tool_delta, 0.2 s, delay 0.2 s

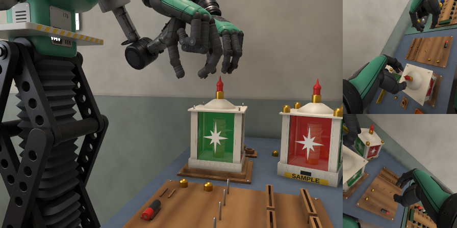R 36 -14 484, 1 100 0, 95 -1 -32, 25, tips 15 26 124, 24 67 125, 6 67 125, -10 41 66, -22 40 59. L 119 -27 681, 2 100 1, -53 0 85, 34, tips 15 -22 124, 24 -72 125, 7 -71 126, -10 -41 66, -22 -40 59. Base. Camera 1028, 0 13 99, 100 0 0

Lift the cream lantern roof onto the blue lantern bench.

R500500500500500500499t500500500i500501500m500500500r500500500l500500500 L500500509500501500501t500500500i500500500m500500500r500500500l500500500 B500500500
